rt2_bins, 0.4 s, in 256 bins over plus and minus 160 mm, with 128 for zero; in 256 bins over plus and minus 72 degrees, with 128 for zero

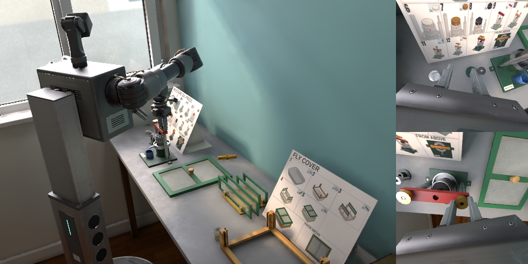R 455 -39 199, 0 0 -100, -18 -98 0, 27. L 618 251 148, 39 -55 -74, -82 -58 0, 40. Base. Camera -925 -1328 1002, 72 56 -41, 58 -81 -7

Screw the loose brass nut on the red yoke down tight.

0 128 128 128 129 128 47 210 128 128 128 128 128 128 162 128 128 128
